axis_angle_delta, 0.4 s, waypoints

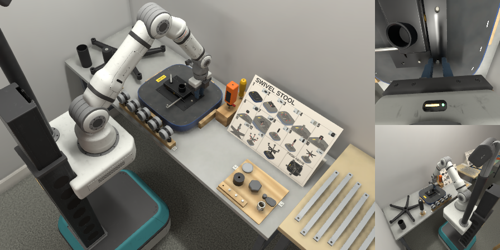R 599 -37 755, -2 0 -100, 100 1 -2, 22. Base. Camera -239 -814 1965, 43 44 -79, 72 -70 0

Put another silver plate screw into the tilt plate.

position: -1.8 -2.9 4.6; gripper: 2.5
base: 0.0 0.0 0.0
